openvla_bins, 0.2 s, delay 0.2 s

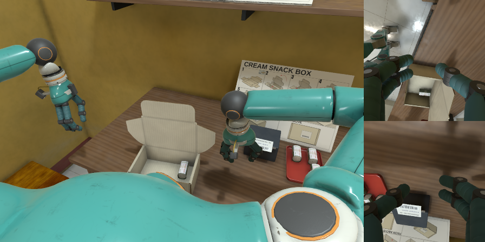R 188 114 749, 24 65 72, -93 -4 36, 42, tips 0 -30 146, 12 29 147, -12 29 146. L -332 5 764, 18 81 56, 11 -58 80, 32, tips 0 25 145, 12 -24 146, -12 -24 146. Base. Camera 676, -4 -80 -59

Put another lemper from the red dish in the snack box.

165 126 127 130 127 135 86 128 128 128 128 128 128 128 128 128 128 128 128 128 128 128 66 128 128 128 128 128 128 128 128 128 128 128 128
